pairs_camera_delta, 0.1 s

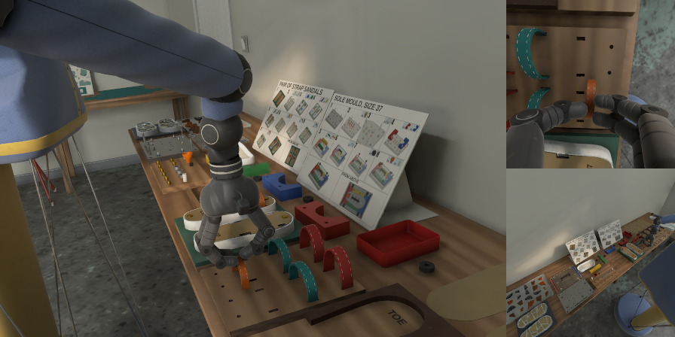R -30 178 852, 10 94 32, -95 19 -26, 8, tips 0 -16 159, 15 14 160, -15 14 160. Base. Camera 474, -9 -94 -32

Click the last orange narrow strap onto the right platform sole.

position x=+0 y=-26 z=-3 grip=-8 thumb thumb_x=+0 thumb_y=+9 thumb_z=-5 index index_x=+0 index_y=-8 index_z=-4 middle middle_x=+0 middle_y=-8 middle_z=-4 | base forward=+0 left=+0 turn_left=+0.0
